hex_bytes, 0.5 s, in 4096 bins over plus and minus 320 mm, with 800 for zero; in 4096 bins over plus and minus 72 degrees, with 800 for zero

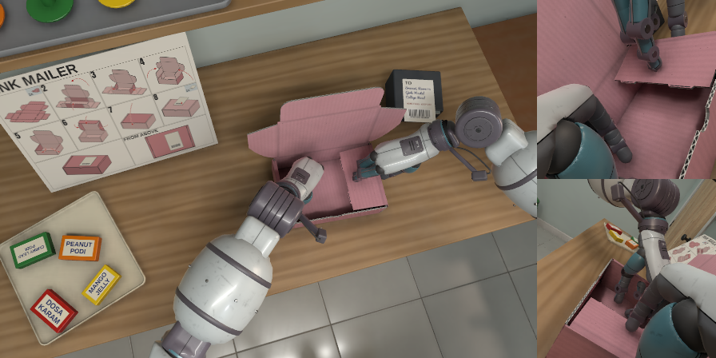R 254 929 282, -25 97 -5, -95 -25 -17, 31, tips 21 24 153, 21 95 155, 9 55 93. L 96 984 260, 0 100 1, -45 0 -89, 10, tips 22 -35 153, 24 -78 154, 9 -54 93. Camera 1007, 2 96 28, 100 -2 0

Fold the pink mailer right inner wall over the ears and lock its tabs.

7FD7DC84F969801803C7880081E7FD8047E97FB8008008008037FC800800800801EFD8008008007F87F4802800800800
